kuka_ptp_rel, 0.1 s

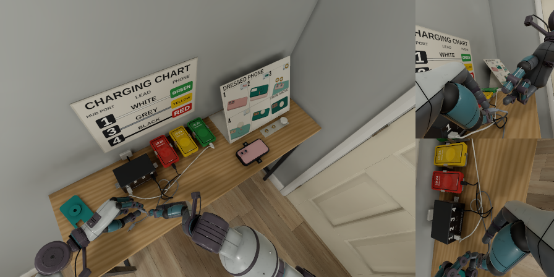R joints 28 11 -25 117 14 -87 143, 671 7 136, 59 73 -35, 18 -54 -83, 12, tips 21 36 153, 23 81 155, 8 54 93. L joints 49 36 -41 81 120 -52 -52, 715 65 124, -8 -70 -71, -51 64 -58, 0, tips 22 -45 153, 25 -70 155, 9 -55 83. Torso joints 549. Base. Camera 476 12 926, 38 -35 -86, -56 -83 9

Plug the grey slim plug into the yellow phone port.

R: PTP_REL {A1 0.75, A2 -0.45, A3 -0.62, A4 -1.20, A5 -0.53, A6 0.35, A7 -0.01}
R: GRIP(11.3)
L: PTP_REL {A1 -0.05, A2 0.03, A3 0.02, A4 0.05, A5 0.02, A6 0.01, A7 -0.01}
L: GRIP(0.1)
